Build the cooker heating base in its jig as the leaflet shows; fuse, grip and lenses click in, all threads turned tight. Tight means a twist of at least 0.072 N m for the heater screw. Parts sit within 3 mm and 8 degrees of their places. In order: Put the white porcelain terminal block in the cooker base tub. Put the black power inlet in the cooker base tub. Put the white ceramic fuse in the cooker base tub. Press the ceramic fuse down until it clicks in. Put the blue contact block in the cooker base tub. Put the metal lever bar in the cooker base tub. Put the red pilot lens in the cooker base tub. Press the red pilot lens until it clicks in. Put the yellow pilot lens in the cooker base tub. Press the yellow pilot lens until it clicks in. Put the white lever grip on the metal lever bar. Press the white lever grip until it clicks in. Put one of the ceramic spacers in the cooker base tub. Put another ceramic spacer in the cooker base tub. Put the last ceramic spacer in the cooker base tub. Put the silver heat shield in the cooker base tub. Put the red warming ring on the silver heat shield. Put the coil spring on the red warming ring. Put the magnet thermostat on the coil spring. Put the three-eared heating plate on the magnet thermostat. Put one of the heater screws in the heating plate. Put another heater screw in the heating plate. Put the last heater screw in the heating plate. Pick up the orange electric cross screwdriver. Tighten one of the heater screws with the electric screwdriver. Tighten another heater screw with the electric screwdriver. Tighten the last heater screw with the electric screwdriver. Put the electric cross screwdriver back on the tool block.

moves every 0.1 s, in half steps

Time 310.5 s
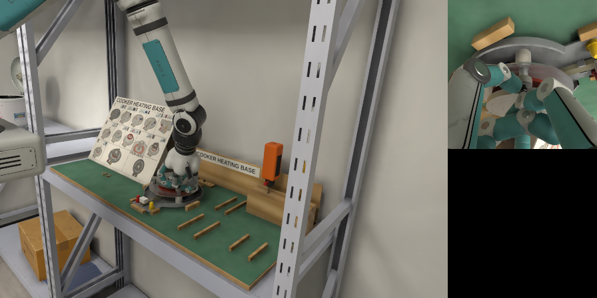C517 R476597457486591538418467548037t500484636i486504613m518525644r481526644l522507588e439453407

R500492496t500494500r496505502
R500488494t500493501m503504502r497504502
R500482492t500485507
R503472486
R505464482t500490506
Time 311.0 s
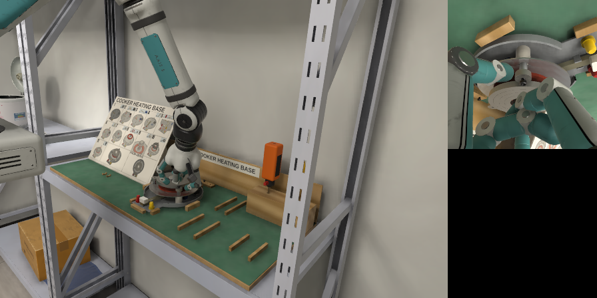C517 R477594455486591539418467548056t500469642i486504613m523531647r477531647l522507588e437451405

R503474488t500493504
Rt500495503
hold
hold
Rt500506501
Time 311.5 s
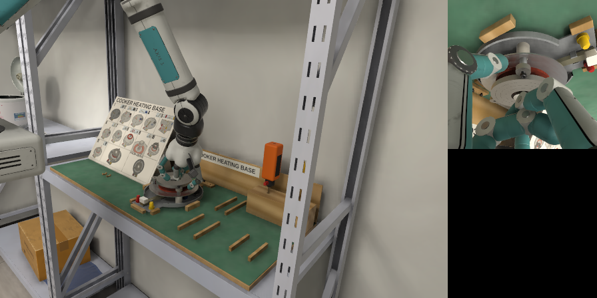C517 R477591454486591538418467548061t500462647i486504613m523531647r477531647l522507588e436449403

Rt500505502
Rt500505502
R500498498t500505502
Rt500505501
Rt500506501
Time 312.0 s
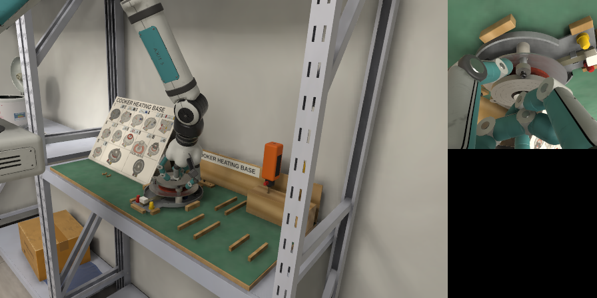C517 R478590454486591539418467548056t500470649i486504613m523531647r477531647l522507588e436449403

Rt500506501
Rt500506501
Rt500507500
Rt500509498
Rt500510497
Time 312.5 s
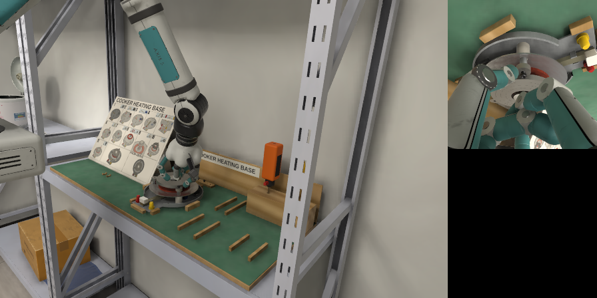C517 R478590454486591538418467548049t500480650i486504613m523531647r477531647l522507588e436449403

Rt500511497
Rt500498499i512496517m502503498r498503498l487496531
Rt500477495i568478540m500500494r500500494l437480564
Rt500477489i625460512m498497490r502497490l374459543
Rt500488485m496494488r505494488l376460510
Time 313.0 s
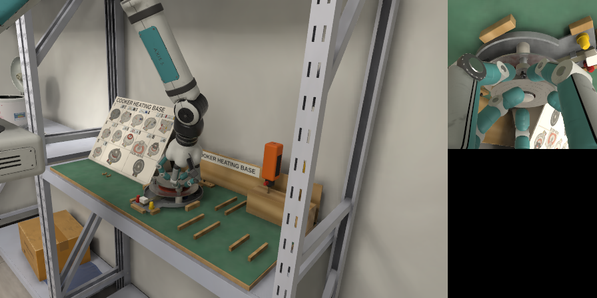C517 R478590454486591538418467548054t500470643i546485654m522530641r478530641l469490650e436449403

Rt500498490m495493492r506492492
Rt500504496m494492496r506492496
Rt500506499m494491499r506491499
Rm493491499r506491499
Rt500505500m497496500r503495500
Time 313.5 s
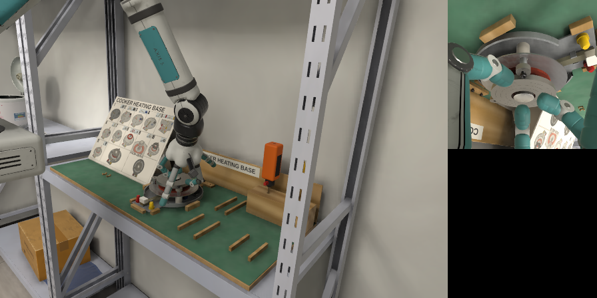C517 R478590454486591538418467548032t500473633i612463630m513518633r487518633l388464629e436449403

Rt500505500m497496500r503495500
Rt500506500m497497500r503497500
Rt500505500
Rt500505500
Rt500501499r501498499
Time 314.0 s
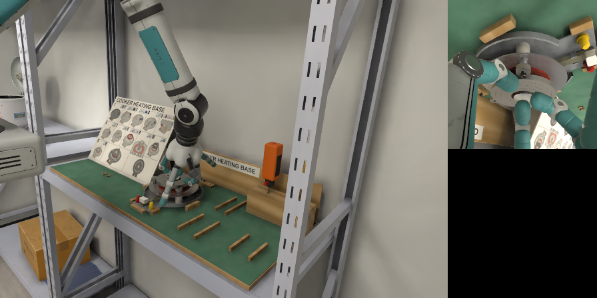C517 R478590454486591538418467548019t500481633i613463629m509514633r490514633l387464629e436449403

Rt500503497i499501501m498496497r502496497l503501503
Rt500502500i500500499m500499500r499500500l500499500
Rt500502499i499500500m499498499r501499499l501500501
Rt500504498i495501504m498497498r502498498l503501503
Rt500500501i501500499m501501501r499501501l498500498
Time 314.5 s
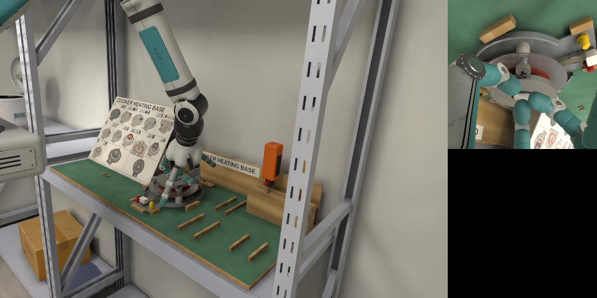C517 R478590454486591538418467548013t500485631i611464631m508511631r492511631l389464631e436449403

Ri494502505l501500501
Ri481506512l510503508
Ri480506513l511503509
Ri480507511l519506513
Ri479507509l520507512
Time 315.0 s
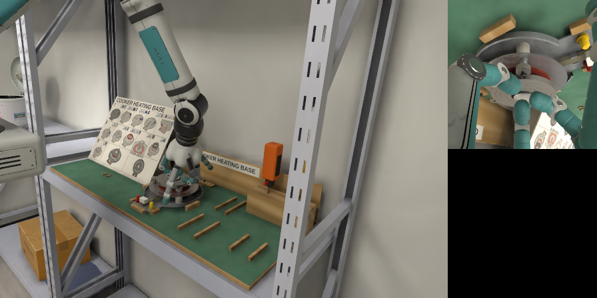C517 R478590454486591538418467548016t500484633i591470644m509513632r490513632l400467640e436449403

Ri478507507l521507511
Ri478507506l522507509
Ri479507503l522507507
Ri483505501l522507505
Ri488504500l523507503
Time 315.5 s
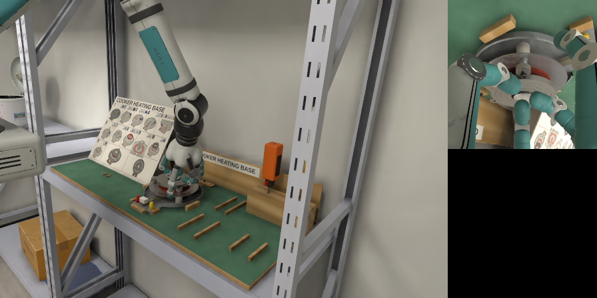C517 R478590454486591538418467548016t500484633i559481652m509513632r490513632l433478654e436449403

Ri490503499l523508501
Ri492503498l523508500
Ri493502498l522507498
R502486510498500496500i494502497l522507496
R505466526496500492500i494502497l522507494
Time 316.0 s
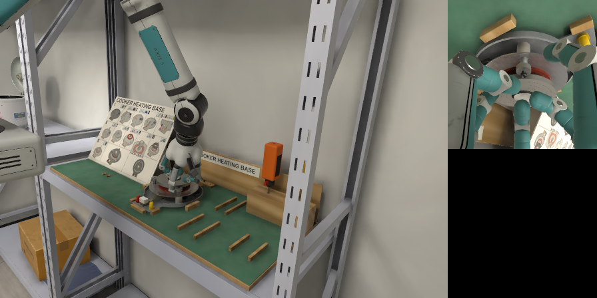C517 R478590454487592538418468548016t500484633i546485649m509513632r490513632l468489654e435448403

R510442548495500488500i495502497l521507493
R513424565495502484500l520507491
R517414575495502482500l519506489
R517410577495502484500l519506488
R517414575495502486500l517506487
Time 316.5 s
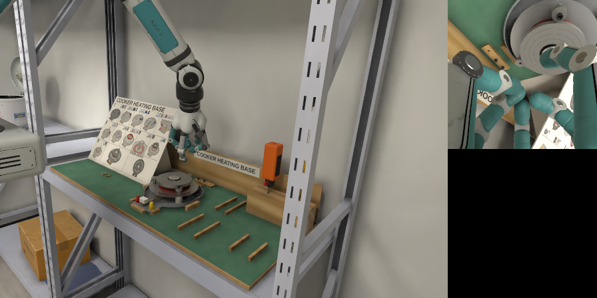C517 R482570472500594533415483550016t500484633i541487646m509513632r490513632l498499640e423442406

R515422567495502486500l516505485
R512436555495502488500l515505484
R510452540497502488500l512505485
R505470522498500492500l508504488
Rl504502491
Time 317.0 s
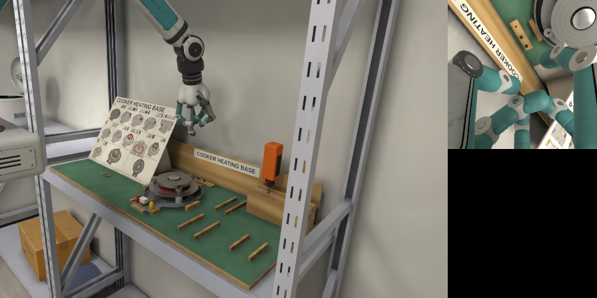C517 R486555485511595528415495552017t500484633i541487646m510514633r490513633l518506620e417440408

R500496498l503501492
Rl502501492
Rl501500493
Rl500500493
Rl500500493
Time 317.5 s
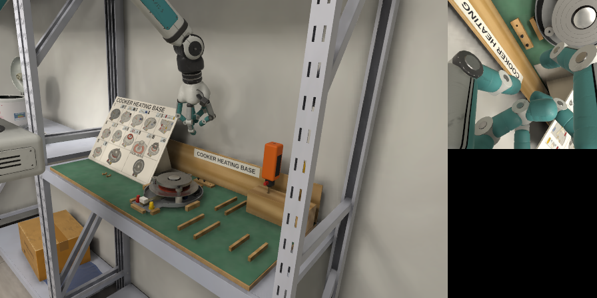C517 R486555485511595529415495552017t500484633i541487646m510513633r490513633l521507606e417440408

Rl500500493
Rl500500493
Rl499500493
Ri491503502l499500493
Rl499500494
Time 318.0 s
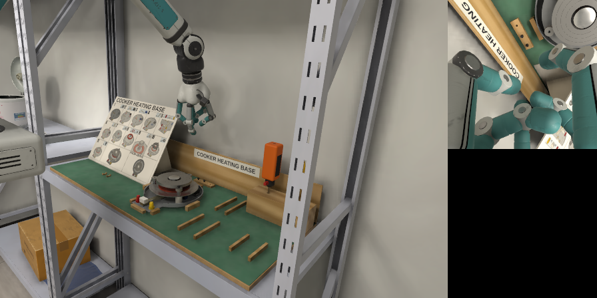C517 R486555485511595529415495552017t500484633i537488648m510513633r490513633l520507595e417440408

Ri480506493
Ri480506492l500500499
Ri481506491
Ri483506489
Ri483506488
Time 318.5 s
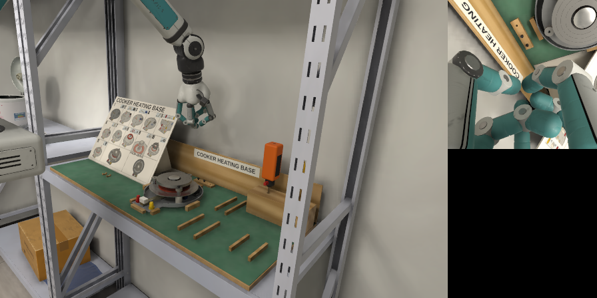C517 R486555485511595529415495552017t500484633i510497636m510513633r490513633l520507593e417440408

Ri484505487
Ri486504486
Ri487504485
Ri488504484
Ri490504484
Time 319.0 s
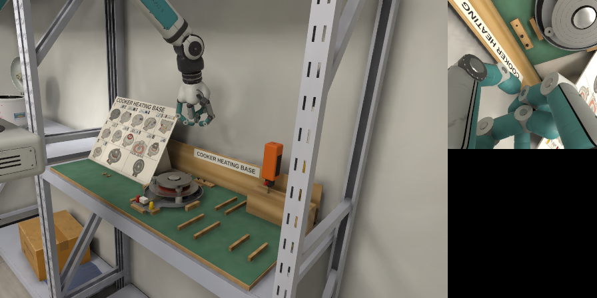C517 R486555485511595529415495552017t500484633i491503617m510513633r490513633l521507592e417440408

Ri491504483
R506512510i491503483
R516536535500502500500i491502483
R520568543i492502483
R517600533i492502483
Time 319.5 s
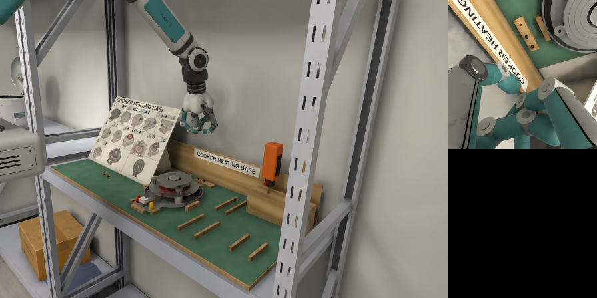C517 R489566492511595528415495552017t500484633i487505612m510513633r490513633l522507587e422446414

R509616518
R506622510
R505616512
R507608520
R509590522
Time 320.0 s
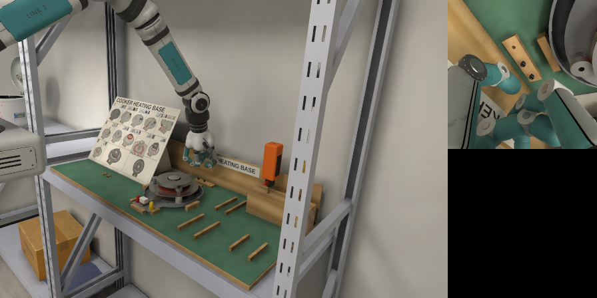C517 R492597498511595528415494552017t500484633i486506611m510513633r490513633l522507587e434463427

R507568516
R504538508
R500514502
hold
hold
